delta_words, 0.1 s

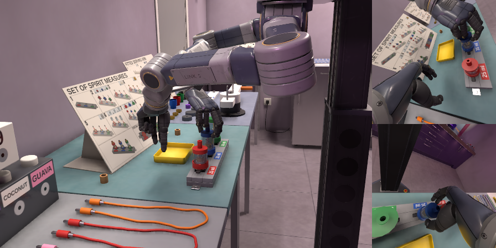R 58 337 1053, 0 100 0, 62 0 -78, 52, tips 15 13 124, 24 80 125, 6 80 125, -10 40 66, -22 39 60. L -80 314 893, 0 100 0, 27 0 -96, 52, tips 15 -13 124, 23 -80 125, 6 -80 125, -10 -41 66, -22 -39 59. Base. Camera 447, -1 28 96, 100 4 0

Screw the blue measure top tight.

R right 0 ccw 20 open 1t500500500i500500500r500500499l500500500 L right 0 open 1t500500500i500500500m500499500r500500500l501500500 B500500500
